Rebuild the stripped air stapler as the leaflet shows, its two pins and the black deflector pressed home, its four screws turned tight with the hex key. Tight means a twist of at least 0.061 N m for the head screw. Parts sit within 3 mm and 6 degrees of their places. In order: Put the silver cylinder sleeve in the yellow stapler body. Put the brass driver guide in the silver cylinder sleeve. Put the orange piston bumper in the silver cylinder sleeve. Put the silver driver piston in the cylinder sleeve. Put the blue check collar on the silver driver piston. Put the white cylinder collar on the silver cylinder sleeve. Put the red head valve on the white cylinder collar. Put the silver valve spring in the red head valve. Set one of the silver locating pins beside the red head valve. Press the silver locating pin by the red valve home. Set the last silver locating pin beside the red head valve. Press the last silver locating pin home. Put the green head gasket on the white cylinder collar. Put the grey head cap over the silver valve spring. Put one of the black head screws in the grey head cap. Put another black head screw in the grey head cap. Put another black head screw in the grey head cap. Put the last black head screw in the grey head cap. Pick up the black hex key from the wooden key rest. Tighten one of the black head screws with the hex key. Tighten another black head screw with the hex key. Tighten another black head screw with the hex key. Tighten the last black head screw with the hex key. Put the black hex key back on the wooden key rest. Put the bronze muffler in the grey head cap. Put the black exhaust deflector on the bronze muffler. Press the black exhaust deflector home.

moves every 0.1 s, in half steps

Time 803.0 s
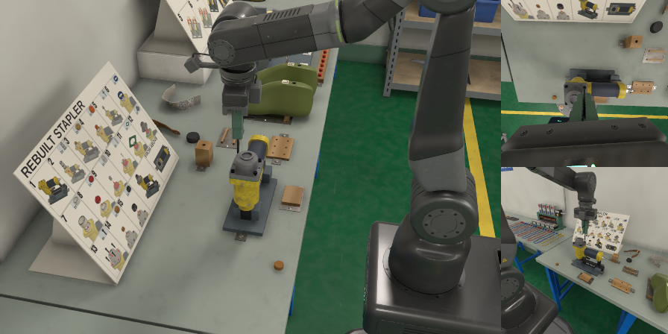C538 R495663482500600500499500600003e570565446

R500500500502394500500
R502498500500394500500
R502498500500394500500
R502498500500394500500
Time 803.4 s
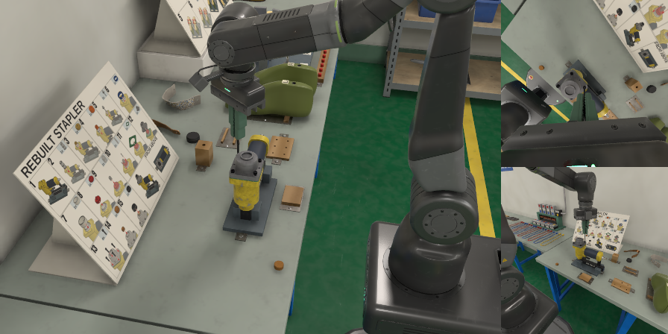C538 R495663482500600500427500568003e570565446

R500500500500394500500
R500500500500394500500
R502500500500394502500
R502500498500394502500
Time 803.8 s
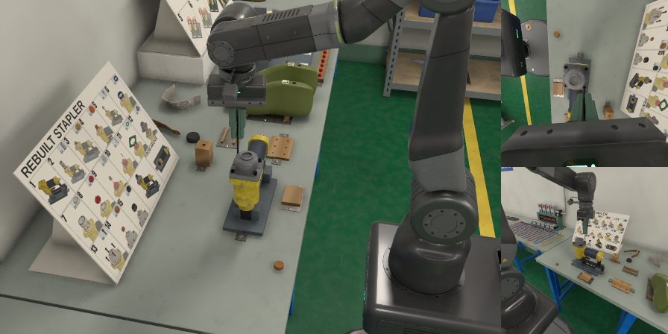C538 R495663482500600500400500493003e570565446

R502498498500394500500
R502498500500394500500
R502500500500394500500
R502500500500402500500
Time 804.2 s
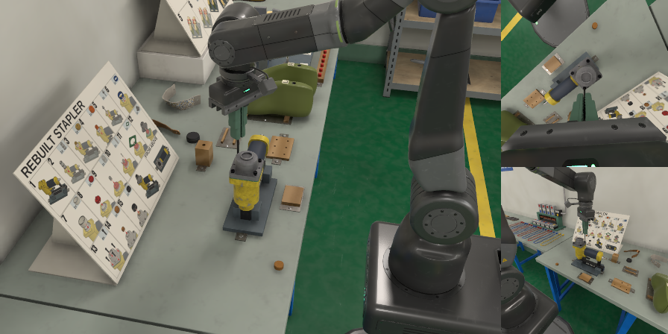C538 R495663482500600500429500430003e571564446

R500502500500438500500
R500504500
R502506500
R502506500500500500500
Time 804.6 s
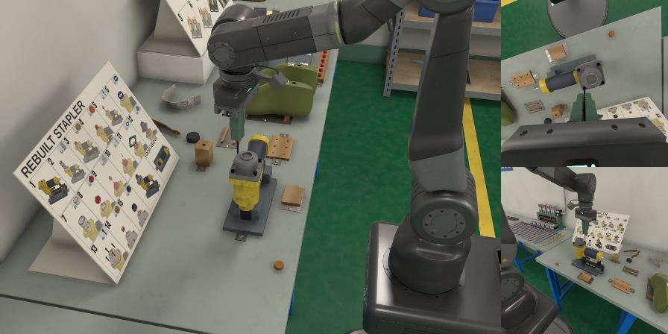C538 R495664482500600500460500409003e570565446

R502504500
hold
hold
R502500500500546500500
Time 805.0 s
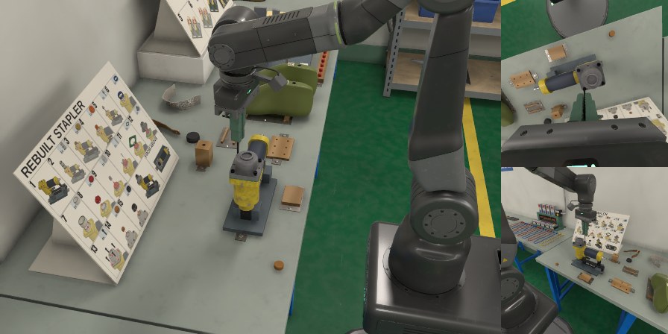C538 R495664482500600500455500411003e570565446

R502500500500592500500
R502500500500606500500
R502500500500606498500
R502500500500608498500
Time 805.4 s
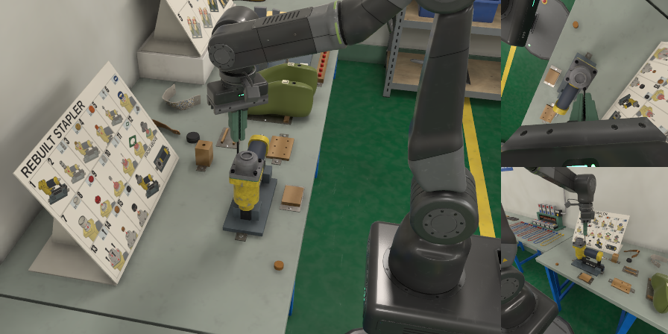C538 R495664482500600500404500471003e570565446

R502500500500608500500
R502500500500608500500
R502500500500608500500
R502500500500606498500
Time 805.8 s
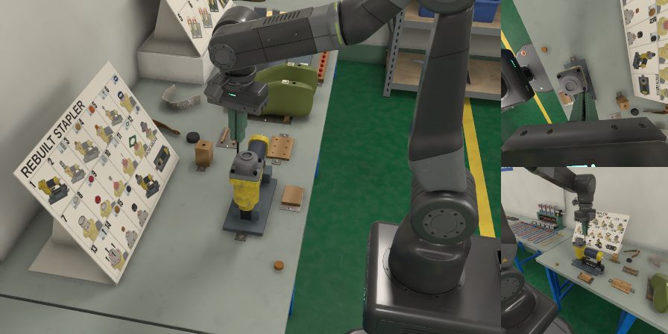C538 R495664482499600500409499541003e570565446

R502500500500606498500
R502500500500608500500
R502500500500608500500
R502500500500608500500
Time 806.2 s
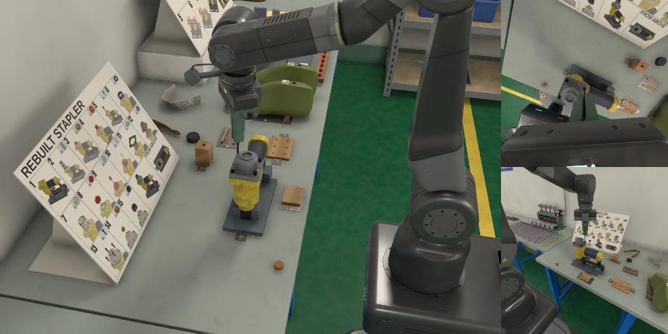C538 R495664482500600500468500595003e570565446

R502500500500608500500
R502500500500608500500
R502500500498608500500
R502500500498606500500
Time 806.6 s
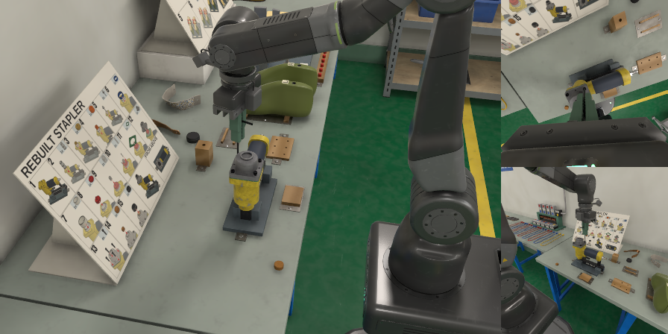C538 R495664482499600500557500582003e570565446

R502500500500606498500
R502500500500608498500
R502500500500608500500
R502500500500608500500
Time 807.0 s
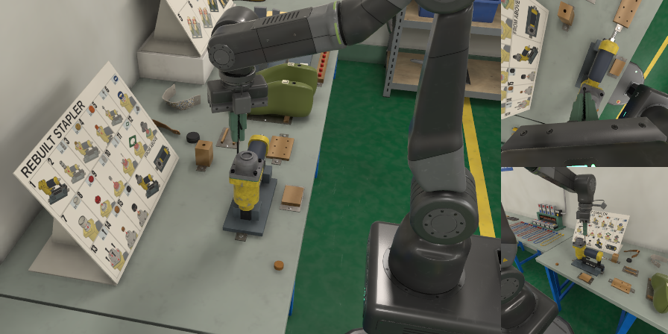C538 R495665482500600500597500524003e570565446

R502500500500608500500
R502500500500608500500
R502500500500608500500
R502500500500606500500
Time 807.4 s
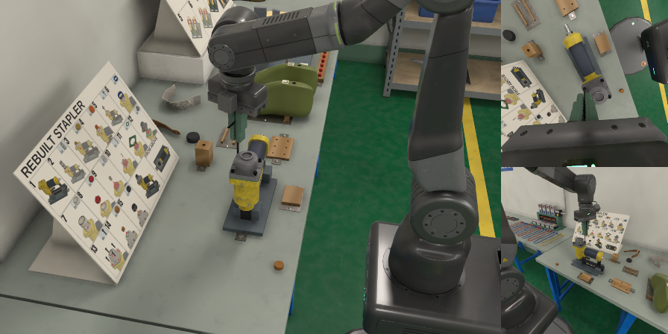C538 R495665482500600500584500445003e570565446

R502498500500598500500
R502492500500554500500
R502486500500500500500
R502488500500448500500
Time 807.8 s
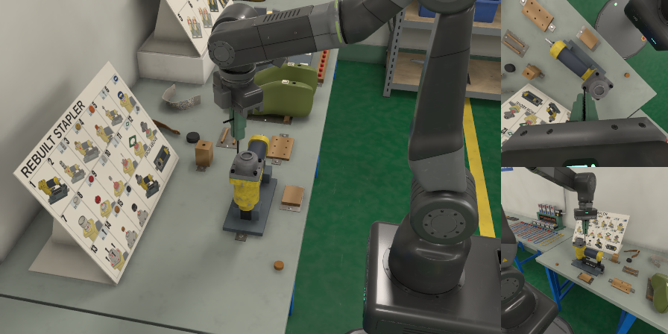C538 R495663482500600500560500420003e570565446

R502496500500412500500
R500500500500398500500
R500500500500394500500
R502500498500394500500
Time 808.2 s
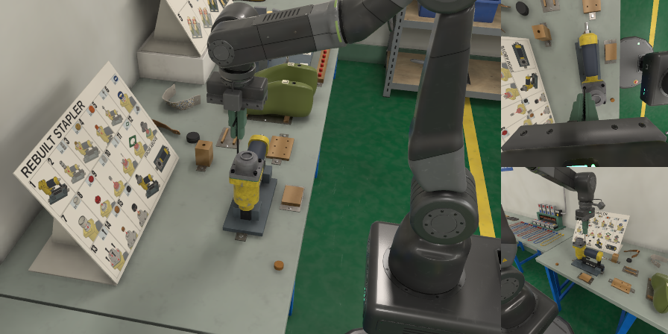C538 R495663482500600500599500485003e570565446

R502500498500394500500
R502498500500394500500
R500498500500394500500
R500500500500394500500
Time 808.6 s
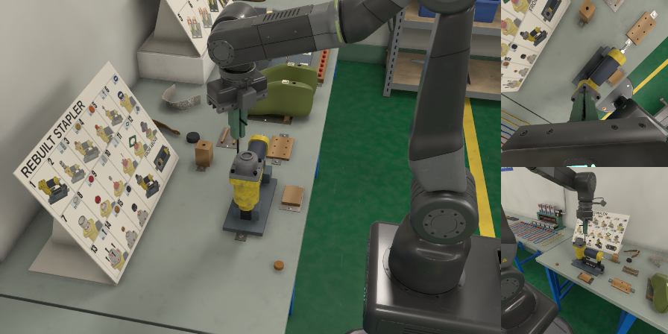C538 R495663482500600500579500562003e570565446

R502500500500394500500
R502500500500394500500
R502498500500394500500
R500498500500394502500
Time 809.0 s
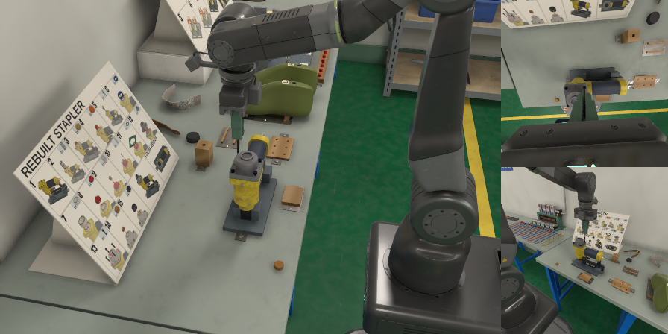C538 R495663482500600500509500600003e570565446

R500500500500394502500
R502500500500394500500
R502500500502394500500
R502498500502394500500
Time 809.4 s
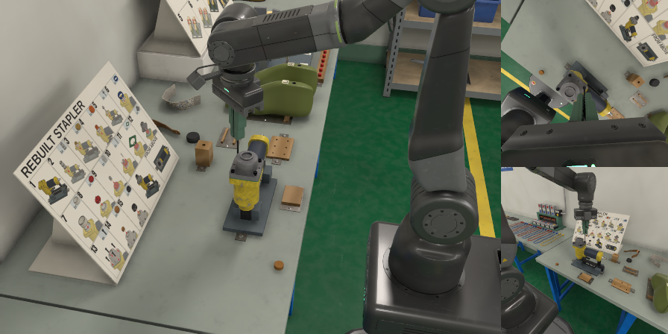C538 R495663482500600500442500581003e570565446

R502498500500394500500
R502500500500394500500
R500500500500394500500
R500498498500394500500
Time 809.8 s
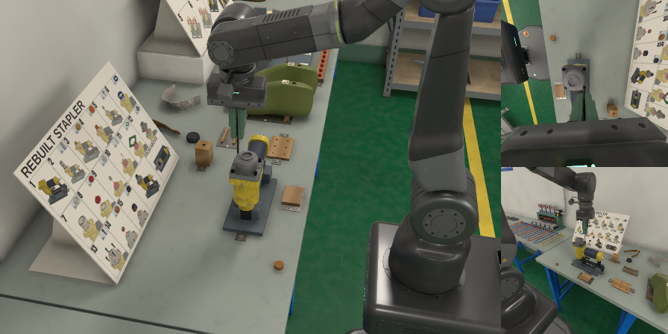C538 R495663482500600500400500504003e570565446

R502500500500394500500
R502500500500394500500
R502498500500394500500
R502498500500394502500
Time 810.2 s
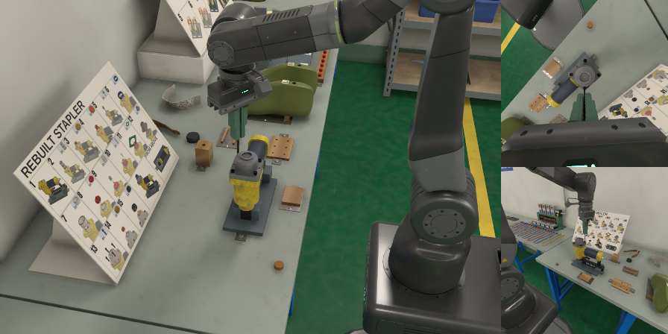C538 R495663482500600500429500430003e570565446

R502500500500400502500
R502502500500438500500
R500504498
R500506498
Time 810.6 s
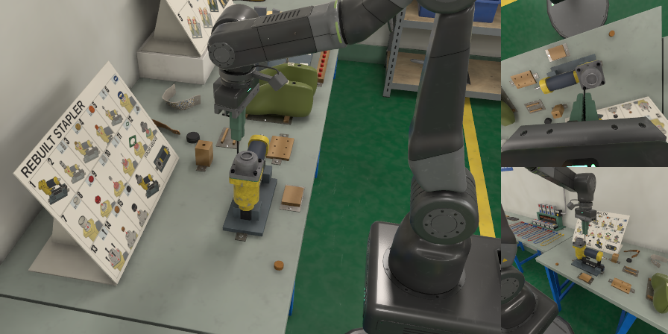C538 R495664482500600500459500409003e570565446

R502508500500500500500
hold
hold
hold
R502500500500546500500
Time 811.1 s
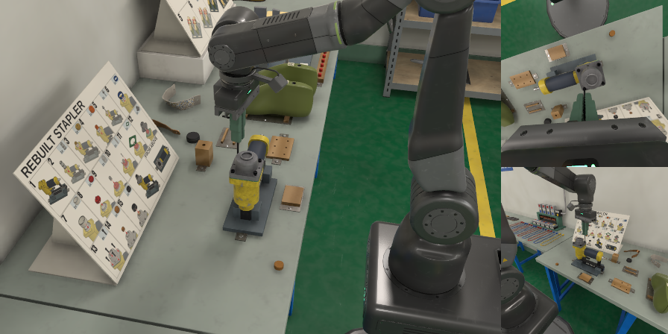C538 R495665482500600500460500409003e570565446

R502500500500592500500
R502500500500606500500
R502500500500606500500
R502500500500608498500
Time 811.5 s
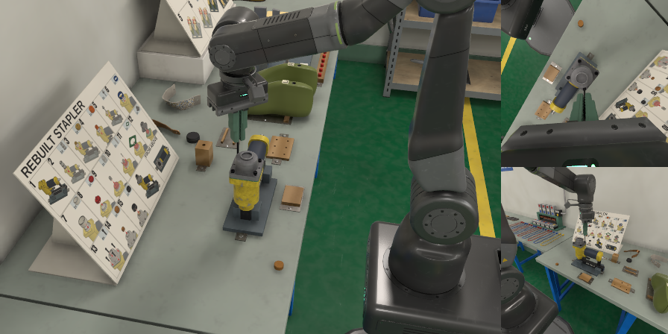C538 R495665482499600500412500452003e570565446

R502500500500608498500
R502500500500608500500
R502500500500606500500
R502500500500606500500
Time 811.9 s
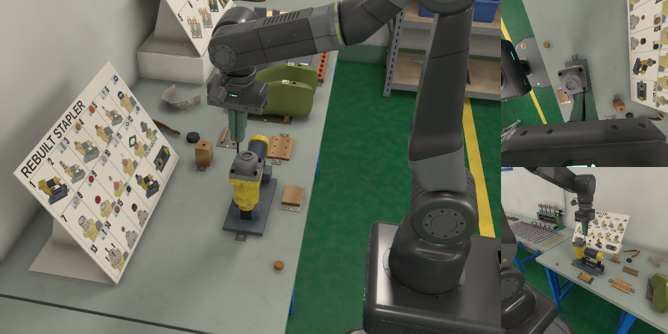C538 R495665482500600500405500532003e570565446

R502500500500608500500
R502500500500608500500
R502500500498608500500
R502500500498608500500
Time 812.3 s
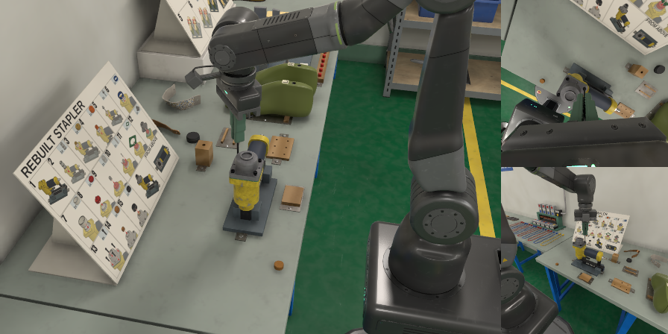C538 R495665482499600500468500595003e570565446

R502500500500608498500
R502500500500608498500
R502500500500606500500
R502500500500606500500
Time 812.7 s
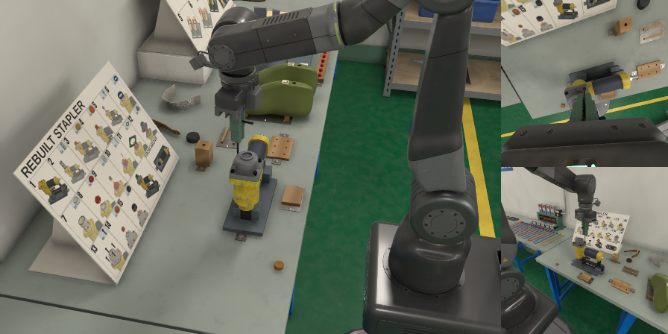C538 R495665482500600500548500588003e570565446

R502500500500608500500
R502500500500608500500
R502500500500608500500
R502500500498608500500
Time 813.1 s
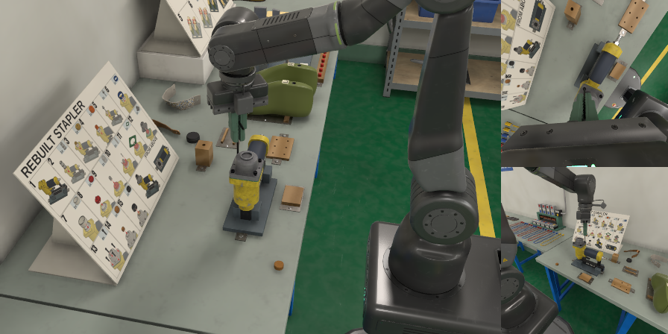C538 R495665482500600500597500524003e570565446

R502500500498608500500
R502500500500608500500
R502500500500608500500
R502500500500606500500
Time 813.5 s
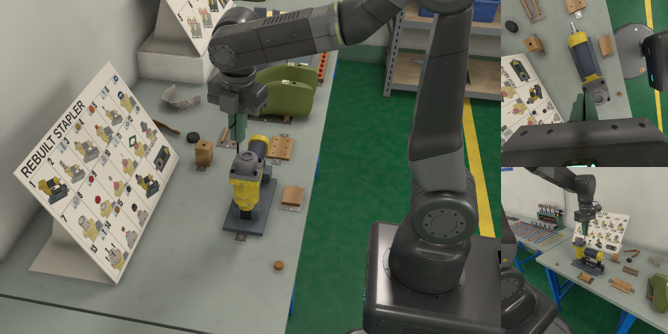C538 R495665482500600500584500445003e570565446

R502498500500598500500
R502492500500554500500
R502486500500500500500
R502488500500448500500
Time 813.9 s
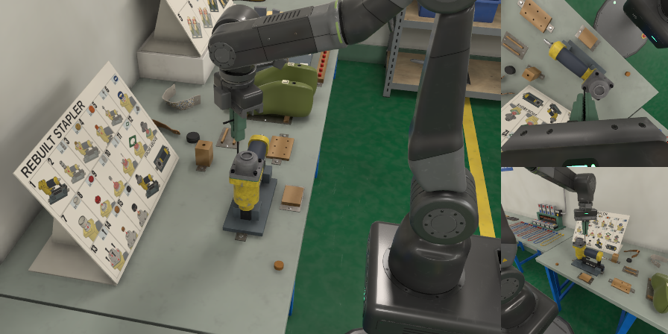C538 R495663482500600500555500417003e571565446

R502496500500412500500
R500500500500398500500
R500500500500394500500
R502500500500394500500
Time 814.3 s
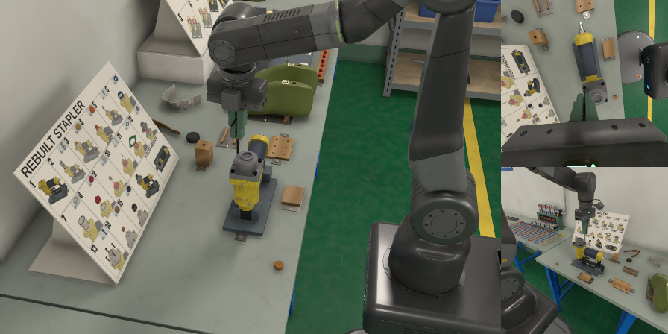C538 R495663482500600500597500475003e570565446

R502500500502394500500
R502500498502394500500
R502498498500394500500
R502498500500394500500
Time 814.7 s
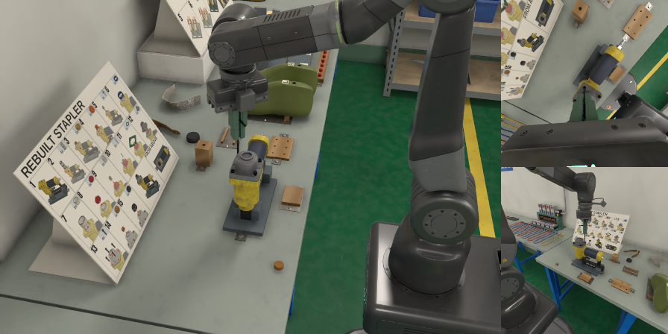C538 R495663482500600500585500553003e571565446

R500500500500394500500
R500500500500394500500
R502500500500394500500
R502498500500394500500
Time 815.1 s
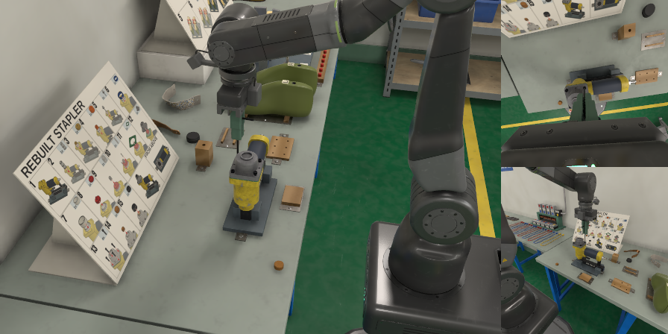C538 R495663482500600500519500598003e570565446

R502498500502394500500
R500500500502394500500
R500500500500394500500
R502500500500394500500
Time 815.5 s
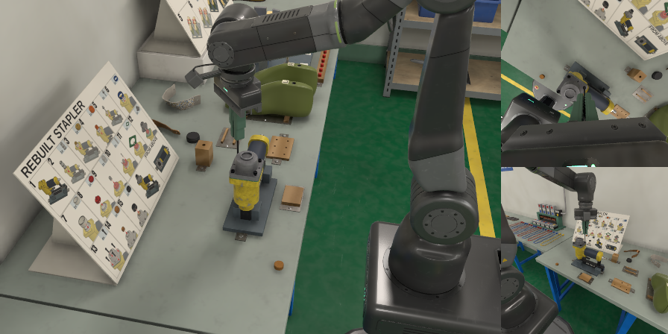C538 R495663482500600500442500581003e570565446

R502500500500394500500
R502498498500394500500
R500498500500394500500
R500498500500394502500
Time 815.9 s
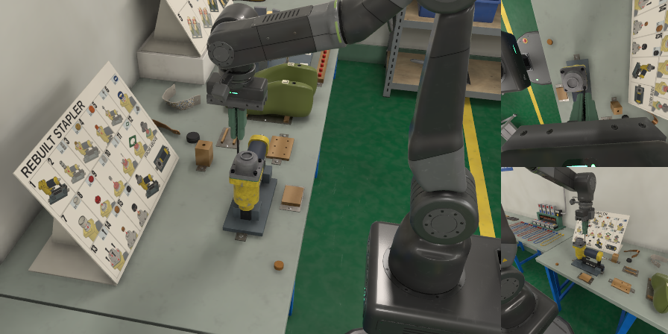C538 R495663482500600500401500514003e570565446

R502500500500394500500
R502500500500394500500
R502500500500394500500
R502500500500394500500
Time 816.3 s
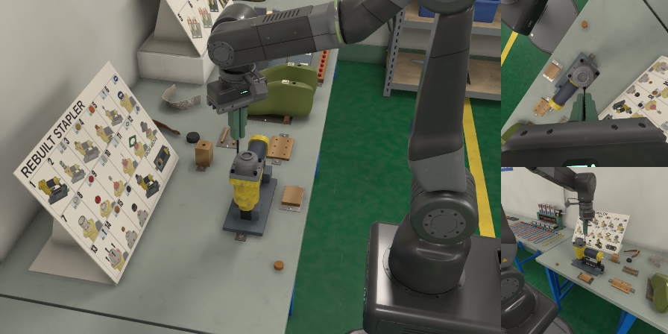C538 R495663482500600500422500438003e570565446

R502500498500400500500
R500502500500438500500
R500504500
R502506500
